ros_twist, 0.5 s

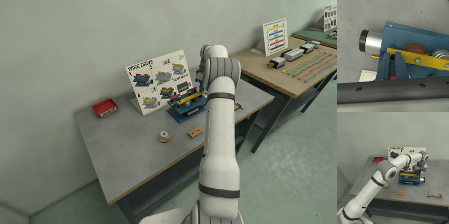R 711 -252 143, 0 0 -100, -61 79 0, 8. Base. Camera 3 130 696, 71 -18 -69, -24 -97 0

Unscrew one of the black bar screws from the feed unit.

twist: {linear: {x: -0.001, y: 0.001, z: 0.000}, angular: {x: 0.00, y: 0.00, z: 2.25}}
gripper: {position: 0.000}
cmd_vel: {linear: {x: 0.000, y: 0.000}, angular: {z: 0.000}}
